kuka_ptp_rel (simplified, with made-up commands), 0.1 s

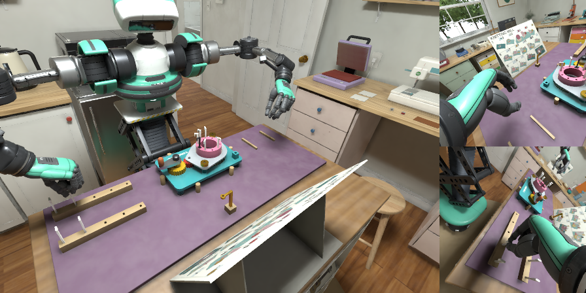R joints 112 80 -107 82 129 -88 -91, 422 -420 89, 0 -1 -100, -3 100 -1, 0, tips 15 38 124, 16 53 126, 6 44 73, -10 40 65, -21 39 59. L joints 117 78 -107 102 126 -43 -10, 519 253 177, 1 -47 -88, -88 41 -23, 31, tips 15 -24 124, 23 -69 125, 6 -70 125, -10 -40 66, -22 -39 60. Torso joints 228. Base. Camera 1005 -380 558, -64 52 -57, 61 79 4

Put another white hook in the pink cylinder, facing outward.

R: PTP_REL {A1 0.02, A2 0.03, A3 0.01, A4 0.05, A5 -0.01, A6 0.00, A7 0.02}
R: SET_thumb({thumb_x 0.3, thumb_y 2.2, thumb_z -0.3})
R: SET_index({index_x 1.2, index_y -1.0, index_z -0.2})
R: SET_middle({middle_x 0.0, middle_y 0.1, middle_z -1.0})
R: SET_ring({ring_x 0.0, ring_y 0.0, ring_z -1.0})
